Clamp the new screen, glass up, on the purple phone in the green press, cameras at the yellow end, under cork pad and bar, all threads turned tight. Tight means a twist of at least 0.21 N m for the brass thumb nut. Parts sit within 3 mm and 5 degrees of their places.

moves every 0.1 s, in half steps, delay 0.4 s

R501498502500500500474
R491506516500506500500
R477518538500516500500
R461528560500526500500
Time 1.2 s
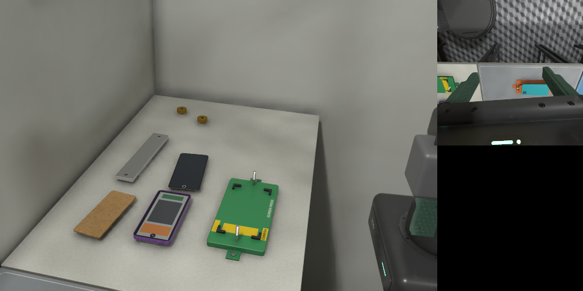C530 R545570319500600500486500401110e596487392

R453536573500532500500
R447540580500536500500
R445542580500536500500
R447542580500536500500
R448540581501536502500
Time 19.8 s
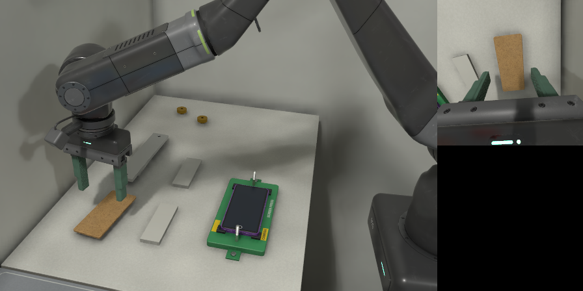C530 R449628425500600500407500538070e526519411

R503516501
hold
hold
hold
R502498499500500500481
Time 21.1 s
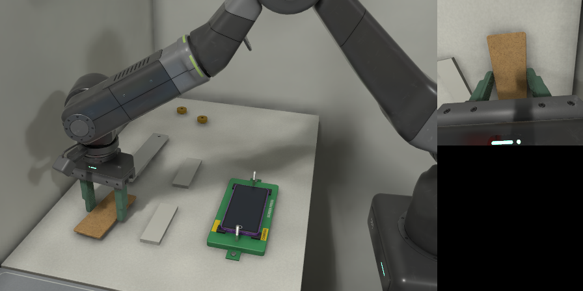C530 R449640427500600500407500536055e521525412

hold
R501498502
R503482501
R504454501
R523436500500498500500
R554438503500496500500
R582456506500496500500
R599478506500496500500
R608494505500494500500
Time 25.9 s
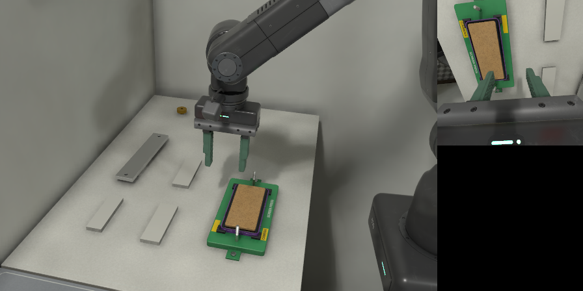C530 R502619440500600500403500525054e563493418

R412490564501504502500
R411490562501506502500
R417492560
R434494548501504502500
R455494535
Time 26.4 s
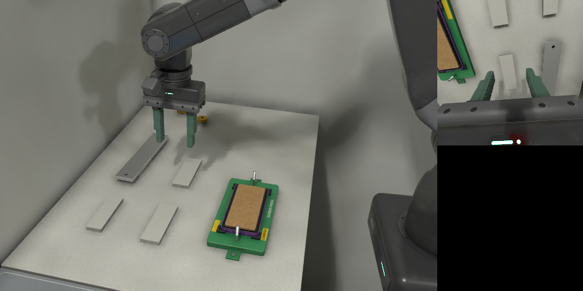C530 R478616457501600500404501529054e546503426

R476494517
hold
hold
hold
hold
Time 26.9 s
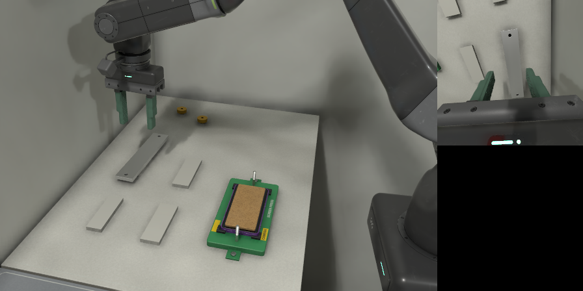C530 R458615472500600499406500533054e533515434

hold
R503522501502498499500
R504548505
R507572508500496500500
R508580510500494500500
R507574508500494500500
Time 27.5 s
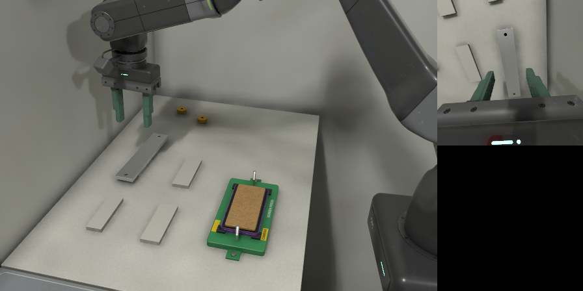C530 R457615472499600500406499533054e532516434

R506558506
R505540502
R504528501
R502514499
R502504499
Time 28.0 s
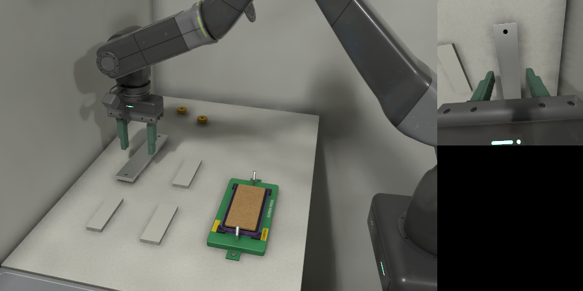C530 R458634475500600500404500529054e526523437

hold
hold
R501498497500500500472
hold
hold
hold
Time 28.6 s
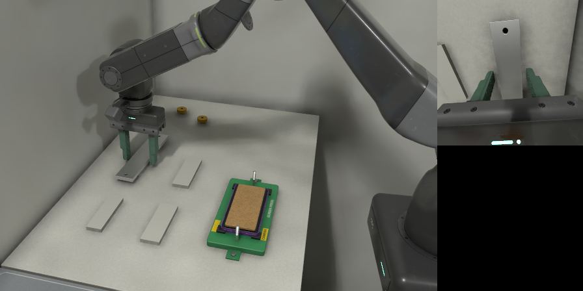C530 R458639475500600500404500529054e524526438

hold
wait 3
R502470499
R505442496
R519424483
R541428465500498500500
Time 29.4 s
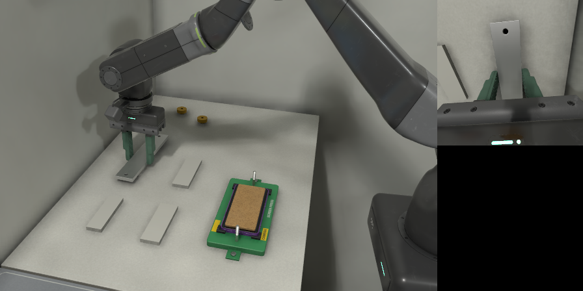C530 R458639475500600500404500529040e524526438

R558452448
R572480437500498500500
R578496431500498500500
R580498430500498500500
R578498431499498498500
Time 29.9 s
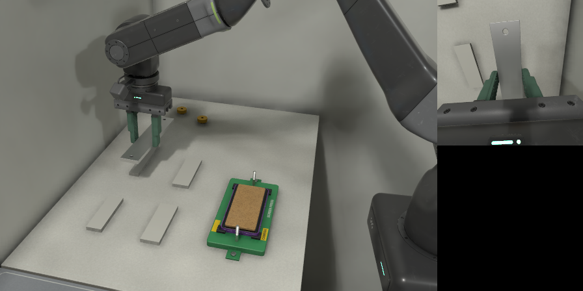C530 R464625470500600500404500528040e531517435

R578498433499496498500
R578498433
R578496431500498500500
R578496431500498500500
R578498433
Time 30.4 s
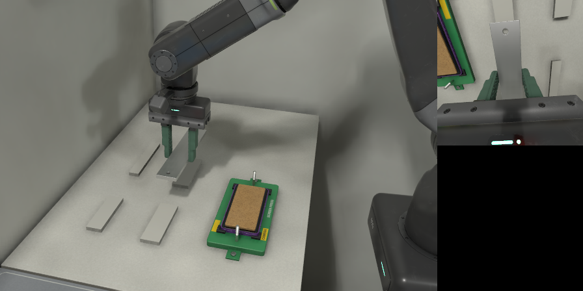C530 R484624452500600500404500526040e545503425

R578500433500498500500
R572504439
R549516458499498498500
R524528479
R508522493
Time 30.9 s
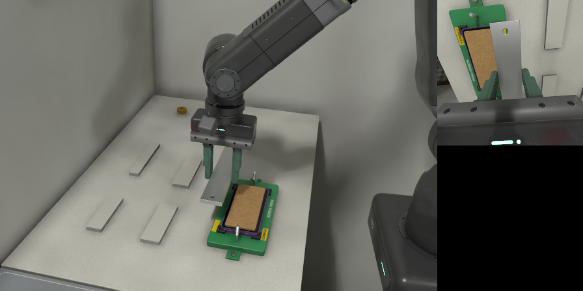C530 R505624433499600500403499524040e560494416

hold
hold
hold
R501506502
R501514502
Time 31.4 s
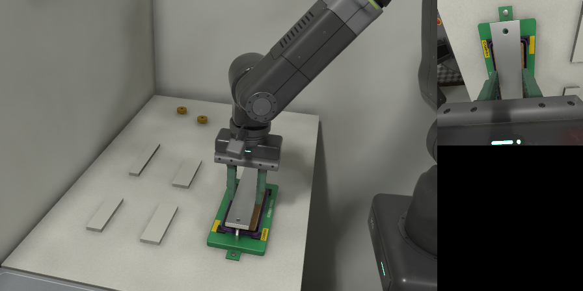C530 R514629425500600500403500523040e564493411

R502518499
R502518499
R502518499
R501516502
R500508500
hold
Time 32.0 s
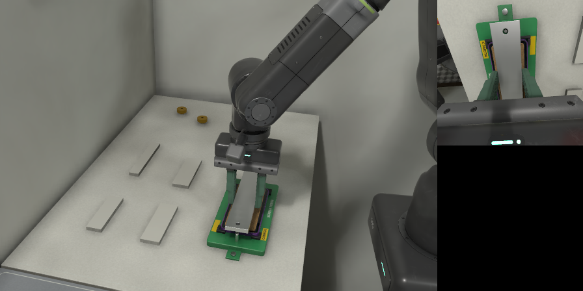C530 R514631425500600500403500523040e561494411

R502498499
hold
R503500501500500500512
hold
hold
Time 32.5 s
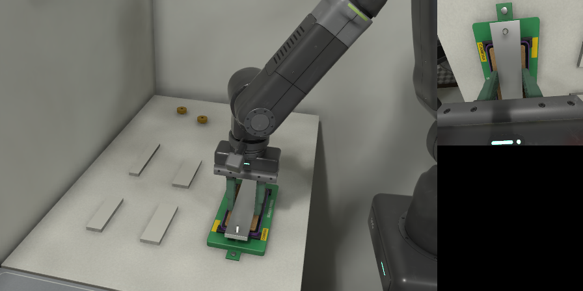C530 R514635425500600500403500523040e557496411

hold
hold
R502498499
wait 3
R499470509501494502491
R496446525501484502500
R489454561500464500500
R481480593499444498500
